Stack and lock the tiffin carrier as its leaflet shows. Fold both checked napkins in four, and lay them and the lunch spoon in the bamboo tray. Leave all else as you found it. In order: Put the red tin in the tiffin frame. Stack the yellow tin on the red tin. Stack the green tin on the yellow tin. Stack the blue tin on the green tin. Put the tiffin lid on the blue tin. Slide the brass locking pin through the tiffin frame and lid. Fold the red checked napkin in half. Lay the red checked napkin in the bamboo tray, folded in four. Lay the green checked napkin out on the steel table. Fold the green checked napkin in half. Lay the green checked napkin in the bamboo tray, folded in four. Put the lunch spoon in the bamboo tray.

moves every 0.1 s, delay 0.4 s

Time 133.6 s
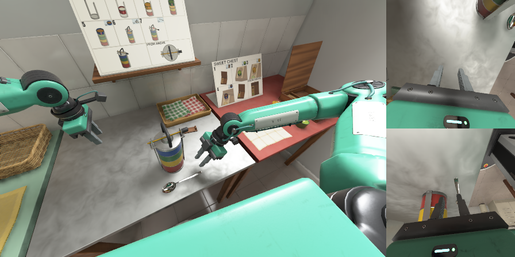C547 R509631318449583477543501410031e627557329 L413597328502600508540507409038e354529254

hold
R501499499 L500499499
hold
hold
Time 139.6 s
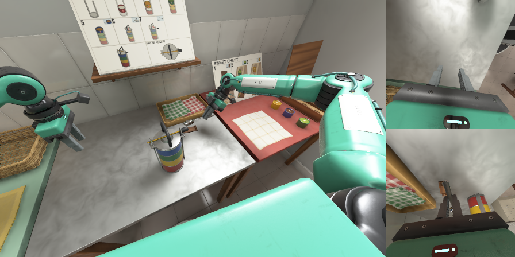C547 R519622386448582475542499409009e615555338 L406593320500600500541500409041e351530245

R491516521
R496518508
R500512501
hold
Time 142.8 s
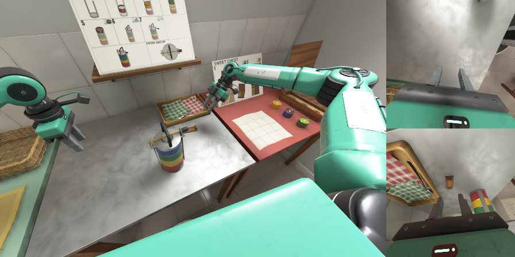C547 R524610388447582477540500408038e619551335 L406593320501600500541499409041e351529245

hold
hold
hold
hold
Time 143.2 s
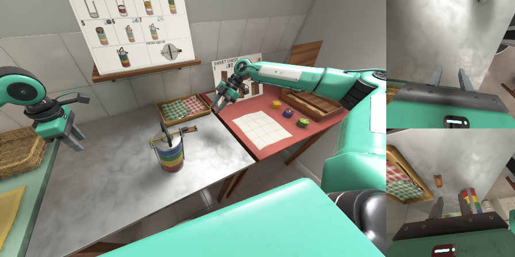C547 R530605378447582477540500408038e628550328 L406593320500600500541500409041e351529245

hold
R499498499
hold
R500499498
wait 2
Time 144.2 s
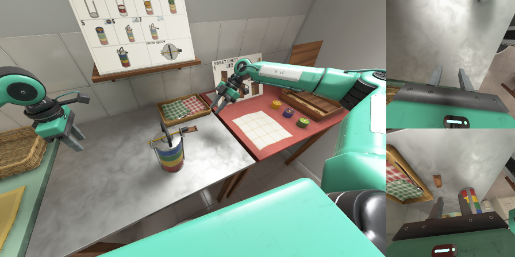C547 R530604377447582476541499409038e628550328 L406593320500600500541500409041e351529245

hold
hold
hold
hold
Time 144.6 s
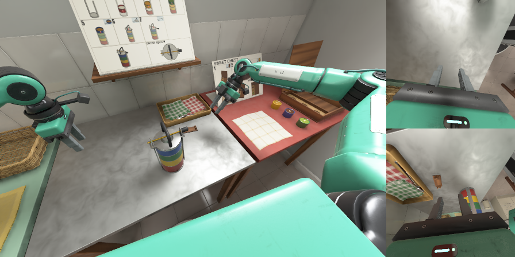C547 R530605377447582476541499409038e628550328 L406593320500600500541500409041e351529245

hold
hold
hold
hold
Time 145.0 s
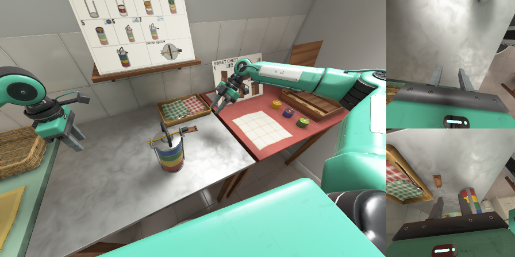C547 R530605377447582476541499409038e628550328 L406593320500600500541500409041e351529245

done
